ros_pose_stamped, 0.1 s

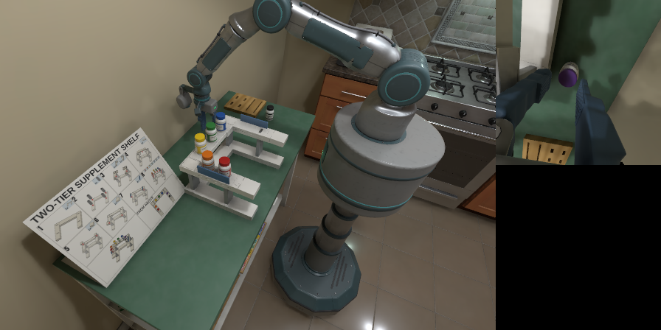R 693 56 106, 0 0 -100, 100 4 0, 45. Base. Camera 124 814 844, 29 -63 -72, -89 -45 4
pose: {position: {x: 0.6926, y: 0.0559, z: 0.1057}, orientation: {x: 0.693, y: 0.721, z: 0.001, w: 0.002}}
gripper: {position: 0.0449}
base: {forward: 0.0000, left: 0.0000, turn_left: 0.000}

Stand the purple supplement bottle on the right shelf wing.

pose: {position: {x: 0.6920, y: 0.0562, z: 0.0841}, orientation: {x: 0.692, y: 0.722, z: -0.001, w: 0.002}}
base: {forward: 0.0000, left: -0.0002, turn_left: 0.000}
